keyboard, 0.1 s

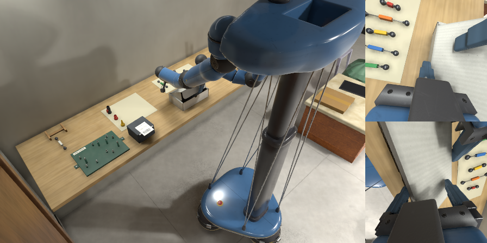R 37 1068 1419, -16 97 19, -62 -25 74, 94. L -73 1101 1461, 44 81 39, 66 0 -75, 0. Base. Camera 2049, -3 70 71, 100 4 0

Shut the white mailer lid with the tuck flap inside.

R> a1 f1 w3 k1
